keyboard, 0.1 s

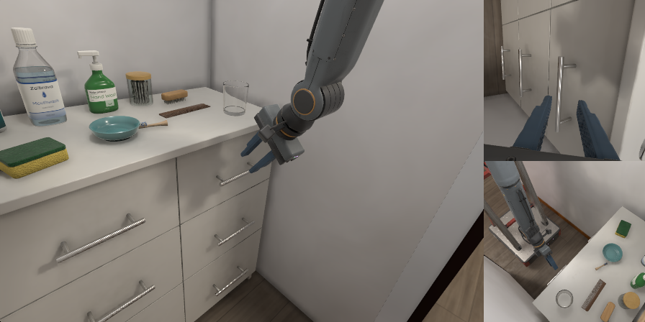R 49 343 611, -37 80 48, -49 -61 63, 40. Camera 492, 4 49 87, 100 -7 0

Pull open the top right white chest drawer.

> d2 f7 w3 i1 q1 l1
